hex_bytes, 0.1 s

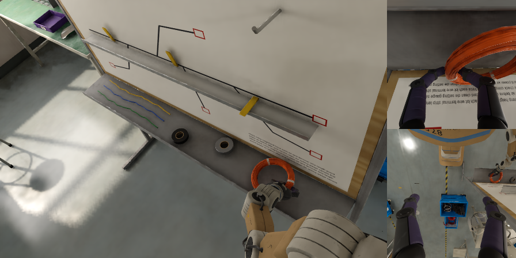R 445 378 167, 0 100 0, -77 0 64, 126, tips 0 -74 146, 0 74 147. L 81 1125 536, 37 79 49, -80 -1 61, 20, tips 0 19 146, 0 -18 146. Camera 1177, -20 77 60, 97 25 0

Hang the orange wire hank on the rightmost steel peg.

80080080080080080000080080080080080080078F82D6D180C73E84FF678007EB7F680081B7F2
